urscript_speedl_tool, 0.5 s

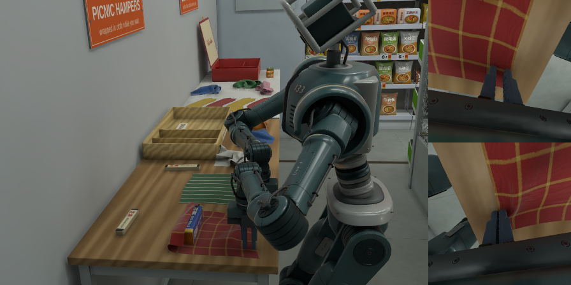R 110 690 1241, 0 100 -1, -99 0 14, 2. L 68 685 1079, 0 100 0, 99 0 -14, 13. Base. Camera 706, -1 34 94, 100 4 0

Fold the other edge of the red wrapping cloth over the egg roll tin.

speedl(in_tool([0.000, 0.000, 0.000, 0.00, 0.00, 0.00]), a=5) # right
rq_move(255) # right
speedl(in_tool([0.000, 0.000, 0.002, 0.00, 0.00, 0.00]), a=5) # left
rq_move(172) # left
set_base([0.000, 0.000, 0.000])
